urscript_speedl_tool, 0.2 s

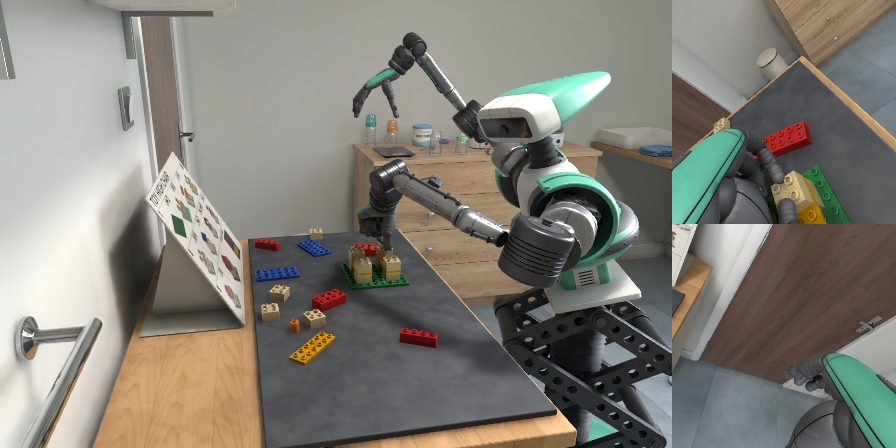R 118 202 1596, 0 100 1, -99 0 16, 96, tips 15 -12 123, 21 106 124, 4 106 125, -13 107 122, -28 104 102. L 106 449 1134, 2 100 -1, 16 -2 -99, 8, tips 17 -31 107, 18 -62 108, 7 -45 63, -10 -43 56, -22 -42 51. Base. Camera 513, 0 32 95, 100 1 0

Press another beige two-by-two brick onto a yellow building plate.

speedl(in_tool([0.000, 0.000, 0.000, 0.00, 0.00, 0.00]), a=5) # right
rq_move(0) # right
set_thumb([0.000, 0.000, 0.000]) # right
set_index([0.000, 0.000, 0.000]) # right
set_middle([0.000, 0.000, 0.000]) # right
set_ring([0.000, 0.000, 0.000]) # right
set_little([0.000, 0.000, 0.000]) # right
speedl(in_tool([-0.001, 0.001, 0.047, -0.14, 0.00, 0.00]), a=5) # left
rq_move(255) # left
set_thumb([0.000, 0.000, 0.000]) # left
set_index([0.000, 0.000, 0.000]) # left
set_middle([0.000, 0.000, 0.000]) # left
set_ring([0.000, 0.000, 0.000]) # left
set_little([0.000, 0.000, 0.000]) # left
set_base([0.000, 0.000, 0.00])
